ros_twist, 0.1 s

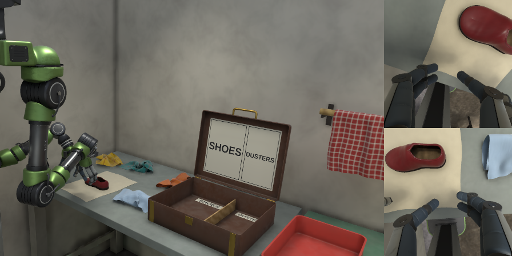R 383 -72 873, 25 -1 -97, 0 -100 1, 34, tips 0 -26 145, 12 25 146, -12 25 146. L 387 81 864, 0 0 -100, 29 -96 0, 36, tips 0 26 145, 12 -27 146, -12 -27 146. Base. Camera -603 -1374 1532, 80 56 -23, 58 -81 5

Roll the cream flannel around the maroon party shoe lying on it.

right_twist: {linear: {x: -0.037, y: -0.003, z: -0.039}, angular: {x: 0.03, y: 0.47, z: 0.01}}
right_gripper: {position: 0.034}
right_thumb: {thumb_x: 0.000, thumb_y: 0.000, thumb_z: 0.000}
right_index: {index_x: 0.000, index_y: 0.000, index_z: 0.000}
right_middle: {middle_x: 0.000, middle_y: 0.000, middle_z: 0.000}
left_twist: {linear: {x: -0.039, y: 0.033, z: -0.021}, angular: {x: 0.05, y: -0.04, z: -0.57}}
left_gripper: {position: 0.029}
left_thumb: {thumb_x: 0.000, thumb_y: -0.045, thumb_z: -0.014}
left_index: {index_x: 0.000, index_y: 0.039, index_z: -0.001}
left_middle: {middle_x: 0.000, middle_y: 0.039, middle_z: -0.001}
cmd_vel: {linear: {x: 0.000, y: 0.000}, angular: {z: 0.00}}
